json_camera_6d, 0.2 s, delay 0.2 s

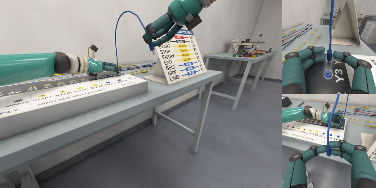R 23 -151 348, -67 39 63, 54 -33 78, 5, tips 0 -13 130, 12 7 130, -12 11 131. L -113 -124 576, 72 -7 69, 68 28 -68, 18, tips 0 18 130, 12 -17 131, -12 -16 131. Base. Head 0 23. Camera 985, 0 -92 -39
{"right": {"position": [0.023, -0.151, 0.348], "rotation": [-0.504, -0.863, -0.010, 0.542, -0.325, 0.775], "gripper": 0.005, "thumb": [0.000, -0.013, 0.130], "index": [0.012, 0.007, 0.130], "middle": [-0.012, 0.011, 0.131]}, "left": {"position": [-0.113, -0.124, 0.576], "rotation": [0.145, -0.958, -0.249, 0.676, 0.279, -0.682], "gripper": 0.018, "thumb": [0.000, 0.018, 0.130], "index": [0.012, -0.017, 0.131], "middle": [-0.012, -0.016, 0.131]}, "base": [0.000, 0.000, 0.000], "head": [0.001, 0.401]}

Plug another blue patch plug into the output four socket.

{"right": {"position": [0.024, -0.150, 0.348], "rotation": [-0.504, -0.863, -0.009, 0.542, -0.325, 0.775], "gripper": 0.000, "thumb": [0.000, 0.005, 0.116], "index": [0.012, -0.006, 0.121], "middle": [-0.012, -0.007, 0.121]}, "left": {"position": [-0.130, -0.122, 0.560], "rotation": [0.145, -0.958, -0.249, 0.674, 0.280, -0.683], "gripper": 0.017, "thumb": [0.000, 0.017, 0.130], "index": [0.012, -0.017, 0.130], "middle": [-0.012, -0.017, 0.131]}, "base": [0.000, 0.000, 0.000], "head": [0.001, 0.401]}
